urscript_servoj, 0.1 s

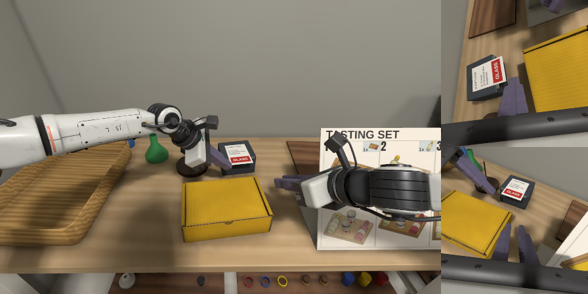R joints 108 57 -122 123 -142 37 70, 552 -157 127, 71 35 -62, 44 -90 -1, 16. L joints 94 21 -103 69 -72 42 -48, 648 -11 103, 34 -54 -77, -94 -10 -34, 0. Torso joints 392. Base. Camera 159 1 500, 83 1 -56, 1 -100 0
servoj([1.8890, 1.0004, -2.1225, 2.1546, -2.4758, 0.6534, 1.2230]) # right
rq_move(223) # right
servoj([1.6352, 0.3641, -1.7993, 1.2099, -1.2595, 0.7274, -0.8426]) # left
rq_move(255) # left
set_torso([0.392])
set_base([0.000, 0.000, 0.0000])

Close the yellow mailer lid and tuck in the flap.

servoj([1.8878, 1.0003, -2.1226, 2.1539, -2.4767, 0.6526, 1.2233]) # right
servoj([1.6276, 0.3616, -1.8029, 1.2072, -1.2648, 0.7180, -0.8422]) # left
rq_move(247) # left
set_base([0.000, 0.000, -0.0001])
